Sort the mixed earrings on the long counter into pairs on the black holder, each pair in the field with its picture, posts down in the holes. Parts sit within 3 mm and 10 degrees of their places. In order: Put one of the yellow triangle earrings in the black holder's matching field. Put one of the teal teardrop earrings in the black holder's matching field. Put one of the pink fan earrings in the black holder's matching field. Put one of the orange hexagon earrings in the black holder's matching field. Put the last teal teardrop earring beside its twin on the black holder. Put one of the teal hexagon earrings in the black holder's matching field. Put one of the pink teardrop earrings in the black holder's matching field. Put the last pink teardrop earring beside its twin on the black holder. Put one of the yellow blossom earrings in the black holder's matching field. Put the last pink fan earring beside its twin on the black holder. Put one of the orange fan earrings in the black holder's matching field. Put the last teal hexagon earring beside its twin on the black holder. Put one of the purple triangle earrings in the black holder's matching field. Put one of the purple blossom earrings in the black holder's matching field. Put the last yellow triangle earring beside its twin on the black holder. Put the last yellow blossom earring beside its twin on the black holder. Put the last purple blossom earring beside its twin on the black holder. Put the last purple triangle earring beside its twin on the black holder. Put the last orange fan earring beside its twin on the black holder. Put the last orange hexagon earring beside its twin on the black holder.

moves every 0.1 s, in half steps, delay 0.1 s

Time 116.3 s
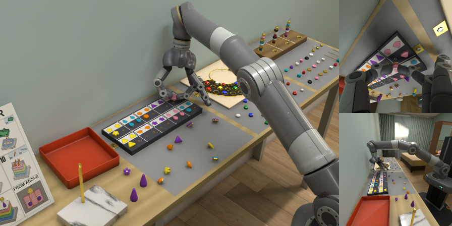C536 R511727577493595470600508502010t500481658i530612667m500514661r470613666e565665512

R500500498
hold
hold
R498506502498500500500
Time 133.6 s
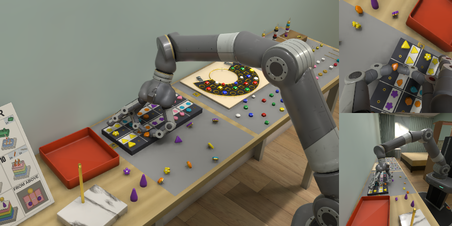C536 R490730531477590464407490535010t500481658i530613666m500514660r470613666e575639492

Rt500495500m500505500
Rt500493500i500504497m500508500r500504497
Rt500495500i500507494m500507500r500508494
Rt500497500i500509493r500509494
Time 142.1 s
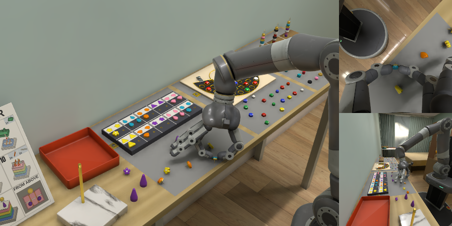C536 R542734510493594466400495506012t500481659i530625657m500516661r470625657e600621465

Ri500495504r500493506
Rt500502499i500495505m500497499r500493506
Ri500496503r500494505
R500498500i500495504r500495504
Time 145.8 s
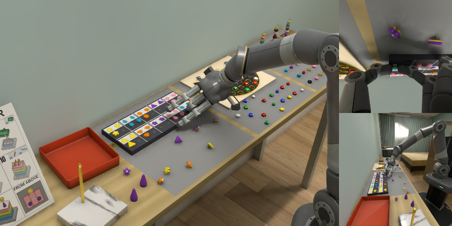C536 R530730572453583531435491425012t500480658i530614666m500516660r470614666e602623475

Rt500501499m500498499
Rt500500499m500499500
Rt500498500m500502500
Rt500497500m500503500
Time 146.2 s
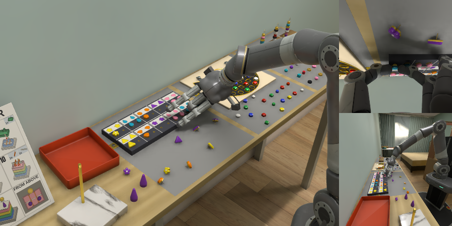C536 R530730572453583531435491425013t500480658i530614666m500516660r470614666e602623475

Rt500497500i500501499m500505500r500501500
Rt500499500i500506496r500505496
Ri500508493r500508494
Ri500508493r500508493
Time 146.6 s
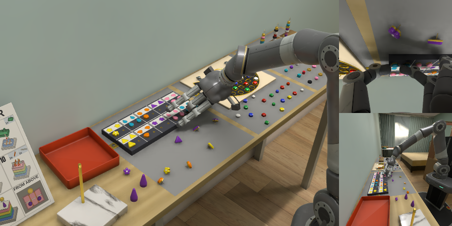C536 R530730572453583531435491425019t500477658i530616664m500520660r470616664e602623475

R500496500i500506495r500506495
R500488500
R500474496498498496500i500502498r500504496
R499456488491498489500r500503497
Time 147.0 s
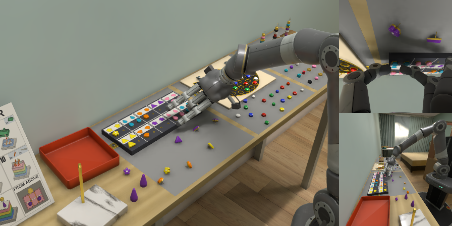C536 R530728572453583530435491425020t500478658i530624658m500520661r470622659e602623474

R496454478482500479500i500501499
R495468466473500468500r500504496
R495482460467500463500
R496492458462500459500
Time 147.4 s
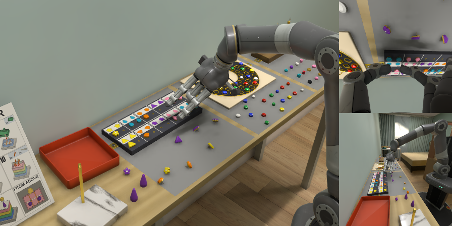C536 R529720565469594516434491425020t500478658i530625656m500520661r470622660e599623473

R496498456462500457500
R494504456462500459500
R494512454460500459500
R494522452458498457500
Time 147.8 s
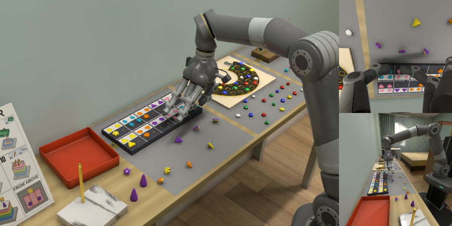C536 R530720555499599489431491428020t500478658i530625657m500520661r470622660e588629482

R492532458463498463500
R493540470474500474500
R499538484485500485500
R499524494
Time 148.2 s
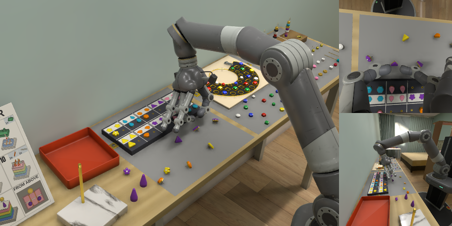C536 R529727547522592467430491429020t500478658i530625657m500520661r470622660e575641494

R500510498
R500504498
hold
hold
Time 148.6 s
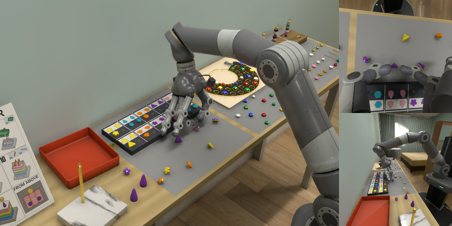C536 R529729547523591466430491429020t500478658i530625657m500520661r470622660e573643495

hold
R502510500t500496500m500504500
R502520500
R502524500
R500522500
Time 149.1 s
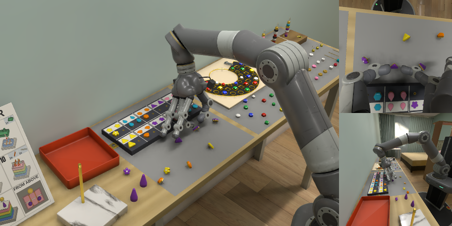C536 R529731546523591466430491429024t500475658i530625657m500523661r470622660e573643495

R500516500
R500510500
hold
R500502500
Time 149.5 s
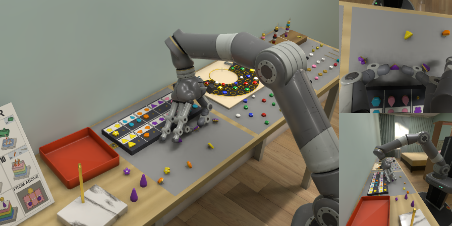C536 R529735546523591466430491429027t500474658i530625657m500524661r470622660e572644496

hold
hold
Rt500506500m500495499r500503497
R500502500t500507500m500494499
hold
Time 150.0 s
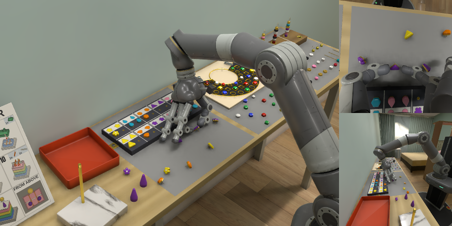C536 R529736546523591466430491429023t500476658i530625657m500522660r470622660e572644496

Rm500495500
Rt500498500m500499500
R500502500t500499499i500496504m500497498r500501499
Ri500493506m500498498r500499500
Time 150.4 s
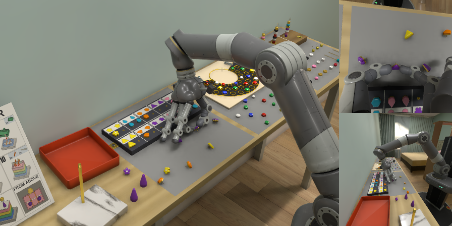C536 R529736546523591466430491429018t500479658i530625657m500520661r470621660e572644496

Rt500501500m500497499r500499501
Ri500496503
Ri500496503r500499500
R502498500i500496503r500499501
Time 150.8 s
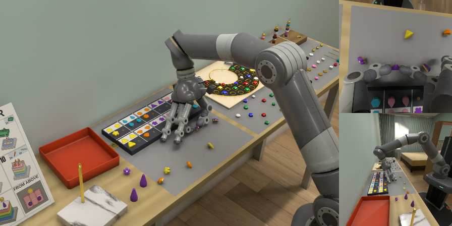C536 R529736546523591466430491429017t500478657i530618663m500519660r470619662e572644496

R500490500
R500474500i500497502r500496503
R500446500t500502499r500499501
R500426500
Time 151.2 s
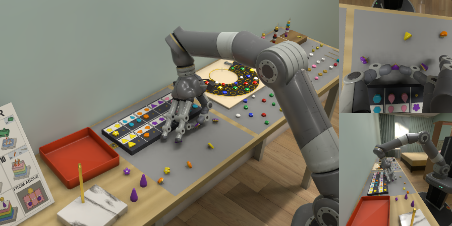C536 R529731547523591466430491429017t500478658i530614666m500519660r470616664e573643496

R500428500500502500500r500500499
R500444500500504500500r500500499
R502470500500508500500
R500492500500514500500r500497502
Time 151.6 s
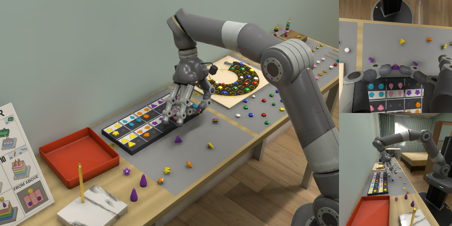C536 R529717547521592466428491431017t500478658i530613666m500519660r470616664e575641493

R500500500502520502500
R502500502504528502500
R502498502506536503500
R502500500506544503500
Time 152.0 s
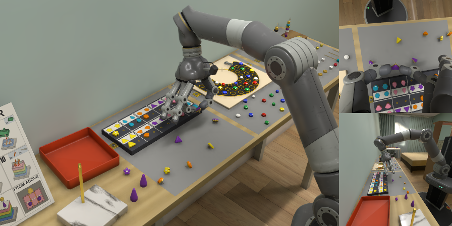C536 R529717547514592465417492445017t500478658i530613666m500519660r470613666e577639493

R502498500508554505500
R502498502512560505500
R500498500514568503500
R500498500514574501500
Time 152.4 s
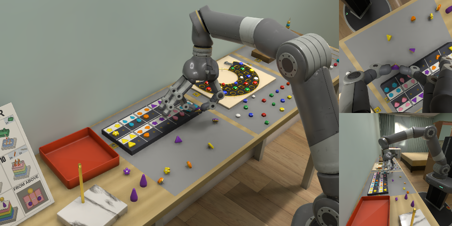C536 R529717547497595470401492485017t500478658i530613666m500519660r470613666e582633487

R500498500516576499500
R498498502516578497500
R496498500514576495500
R494500503513574493500
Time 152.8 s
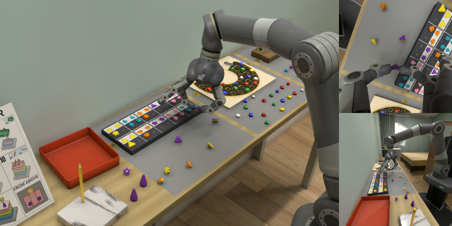C536 R529717548485598486410492542017t500478658i530613666m500519660r470613666e588627476

R494500503511574489500
R492500505509574489500
R490500505509574487500
R489498507507576485500
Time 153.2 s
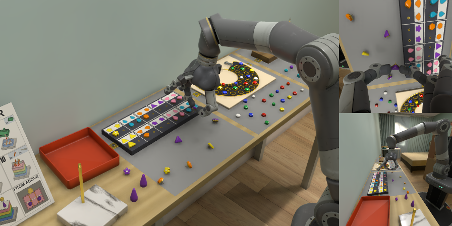C536 R527717549490599502447493585017t500478658i530613666m500519660r470613666e588624469

R487500509505578486500
R487502511503582484500
R485500513500584482500
R481500516496584482500
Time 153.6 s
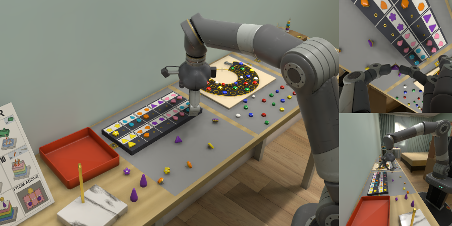C536 R525717551505600506506493600017t500478658i530613666m500519660r470613666e580627468

R481502516495584484500
R481502518493584487500
R482500520491582487500
R482502524487582489500
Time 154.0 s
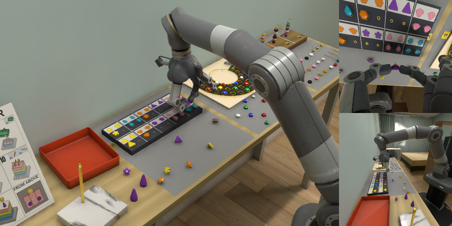C536 R521717555518598494565493575017t500478658i530613666m500519660r470613666e564638475

R482502524485584491500
R482502526484584495500
R482502528484584497500
R482502528484584499500
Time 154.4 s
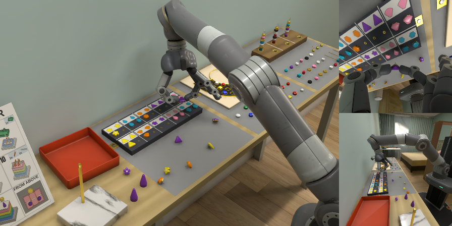C536 R516717560513595473598493521017t500478658i530613666m500519660r470613666e556653490

R482502526482582504500
R482500526485580507500
R482500526487578509500
R484500523487576509500
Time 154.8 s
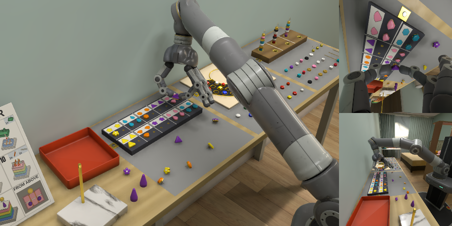C536 R511717565489591460591493459017t500478658i530613666m500519660r470613666e557661501

R486498521489570511500
R486498519493562511500
R487498515497550508500e477494468
R495500508499526506500
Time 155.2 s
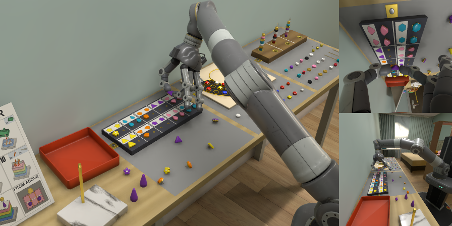C536 R507717569464587466560493420017t500478658i530613666m500519660r470613666e555660498

hold
hold
hold
R496500504498516502500
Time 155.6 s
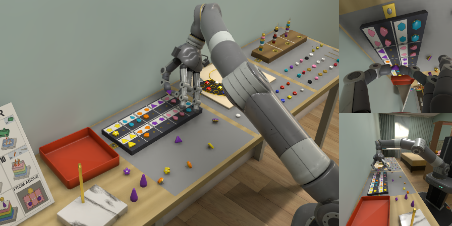C536 R507717570460586468554494416017t500478658i530613666m500519660r470613666e553660495

R493500509499532506500
R491500507499530506500
R492502505498524504500
R496516504500516502500
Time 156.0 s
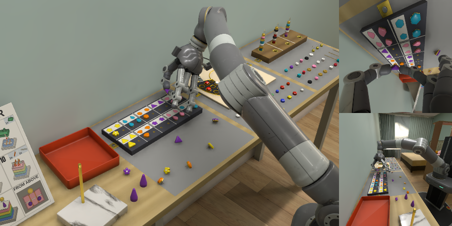C536 R505717572451584475537494407017t500478658i530613666m500519660r470613666e550659491

R498528502500510502500
R498540502
R500544502500502500500
R500532500
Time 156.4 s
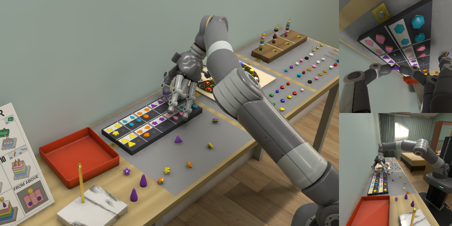C536 R504724573448583478531495405017t500478658i530613666m500519660r470613666e547661489

R502518498
hold
R500500500
hold
hold
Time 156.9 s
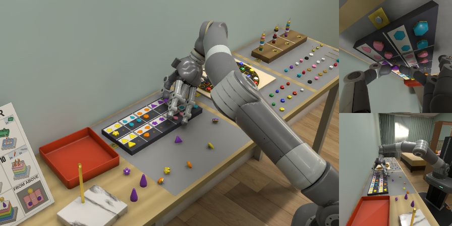C536 R504728572448583479531495405017t500478658i530613666m500519660r470613666e546663489

R500504500500500498500
R500508502500498498500
R500510502500498498500
R502510502
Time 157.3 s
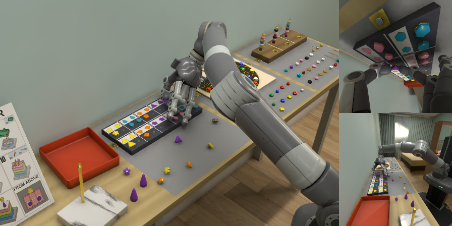C536 R505729573450584478531494405017t500478658i530613666m500519660r470613666e546663489

R500510500
R500508500
R500504500
hold
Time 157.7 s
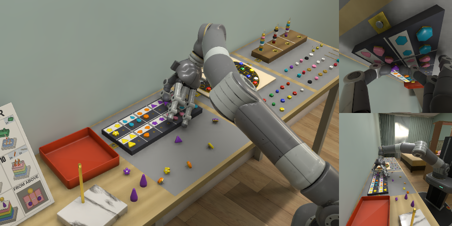C536 R505731573450584478531494405017t500478658i530613666m500519660r470613666e545664490

hold
Rt500501500m500499500
Rt500500501m500499500
Rt500498500m500502500
Rt500497500m500503500
Rt500496500m500504500
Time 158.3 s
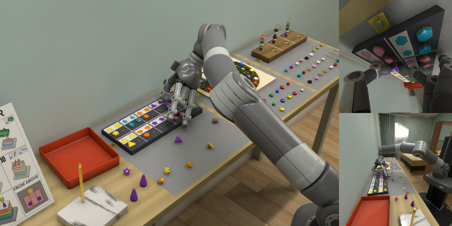C536 R505731573450584478531494405017t500478658i530613666m500519660r470613666e545664490

hold
Rt500497500
hold
R500496500
R500488500
